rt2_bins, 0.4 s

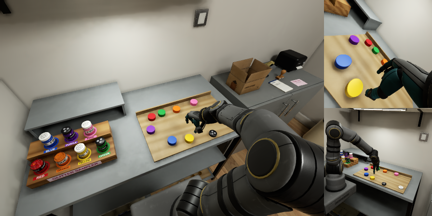R 360 -163 931, 0 1 -100, 99 12 0, 33, tips 13 8 104, 12 71 105, 5 36 62. Base. Camera 14 128 1485, 65 -27 -71, -38 -93 0

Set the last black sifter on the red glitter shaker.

0 108 74 113 127 128 99 152 128 128 128 128 128 128 128 128 128 128 128 128
